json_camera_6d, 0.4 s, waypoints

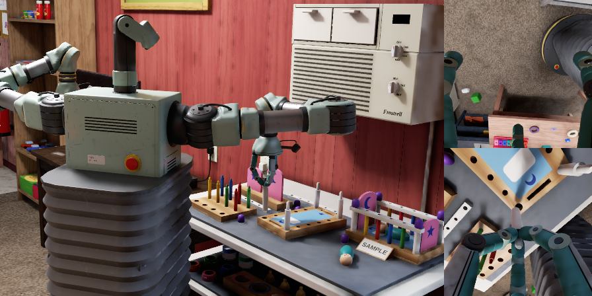R 140 106 1806, -3 97 23, -66 15 -74, 4, tips 0 -9 146, 9 5 146, -10 6 146. L -540 -85 2000, -2 97 22, 97 8 -25, 142, tips 0 82 147, 71 -41 147, -71 -41 147. Base. Camera 669, 2 -97 -23
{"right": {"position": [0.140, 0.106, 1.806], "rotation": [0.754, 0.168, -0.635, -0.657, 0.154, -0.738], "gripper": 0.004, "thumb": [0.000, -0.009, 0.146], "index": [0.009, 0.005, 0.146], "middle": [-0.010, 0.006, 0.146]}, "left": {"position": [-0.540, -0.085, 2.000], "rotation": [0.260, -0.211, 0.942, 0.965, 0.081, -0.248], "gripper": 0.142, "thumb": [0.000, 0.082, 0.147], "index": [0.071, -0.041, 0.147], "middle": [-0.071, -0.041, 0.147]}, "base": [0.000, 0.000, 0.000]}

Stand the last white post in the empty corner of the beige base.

{"right": {"position": [0.141, 0.127, 1.808], "rotation": [0.754, 0.167, -0.636, -0.657, 0.155, -0.738], "gripper": 0.000, "thumb": [0.000, 0.001, 0.141], "index": [-0.009, -0.003, 0.135], "middle": [0.006, -0.004, 0.136]}, "left": {"position": [-0.540, -0.085, 2.001], "rotation": [0.259, -0.211, 0.943, 0.966, 0.080, -0.248], "gripper": 0.142, "thumb": [0.000, 0.082, 0.147], "index": [0.071, -0.041, 0.147], "middle": [-0.071, -0.041, 0.147]}, "base": [0.000, 0.000, 0.000]}
